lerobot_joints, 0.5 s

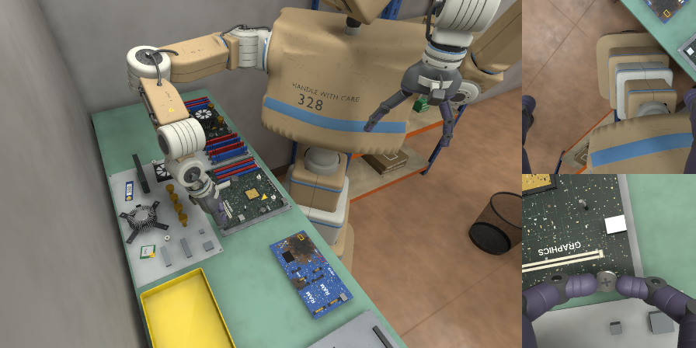R joints 99 33 -110 90 -70 25 116, 374 -224 43, -24 23 -94, 85 52 -9, 14, tips 0 -17 130, 0 13 130. L joints 161 17 -111 108 -69 63 -90, 278 152 352, 0 0 -100, 0 -100 0, 126, tips 0 75 146, 0 -74 147. Torso joints 457. Base. Camera 837 0 719, -68 -18 -71, -29 96 3
{"right_j1.pos": 99.2, "right_j2.pos": 33.0, "right_j3.pos": -109.9, "right_j4.pos": 89.6, "right_j5.pos": -70.3, "right_j6.pos": 25.4, "right_j7.pos": 116.5, "right_grip.pos": 11, "right_thumb_x.pos": 0.0, "right_thumb_y.pos": -17.3, "right_thumb_z.pos": 129.7, "right_index_x.pos": 0.0, "right_index_y.pos": 12.8, "right_index_z.pos": 130.3, "left_j1.pos": 161.3, "left_j2.pos": 16.9, "left_j3.pos": -111.4, "left_j4.pos": 108.3, "left_j5.pos": -69.2, "left_j6.pos": 62.7, "left_j7.pos": -89.6, "left_grip.pos": 100, "left_thumb_x.pos": 0.0, "left_thumb_y.pos": 74.6, "left_thumb_z.pos": 146.0, "left_index_x.pos": 0.0, "left_index_y.pos": -74.0, "left_index_z.pos": 146.6, "t1.pos": 456.7, "forward.pos": 0.0, "left.pos": 0.0, "turn_left.pos": 0.0}

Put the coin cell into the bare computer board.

{"right_j1.pos": 101.8, "right_j2.pos": 14.9, "right_j3.pos": -109.1, "right_j4.pos": 118.9, "right_j5.pos": -69.9, "right_j6.pos": 1.4, "right_j7.pos": 148.6, "right_grip.pos": 0, "right_thumb_x.pos": 0.0, "right_thumb_y.pos": -14.3, "right_thumb_z.pos": 128.3, "right_index_x.pos": 0.0, "right_index_y.pos": 7.9, "right_index_z.pos": 128.0, "left_j1.pos": 161.2, "left_j2.pos": 16.8, "left_j3.pos": -111.4, "left_j4.pos": 108.3, "left_j5.pos": -69.2, "left_j6.pos": 62.6, "left_j7.pos": -89.6, "left_grip.pos": 100, "left_thumb_x.pos": 0.0, "left_thumb_y.pos": 74.6, "left_thumb_z.pos": 146.0, "left_index_x.pos": 0.0, "left_index_y.pos": -74.0, "left_index_z.pos": 146.6, "t1.pos": 457.0, "forward.pos": 0.1, "left.pos": -0.1, "turn_left.pos": 0.0}
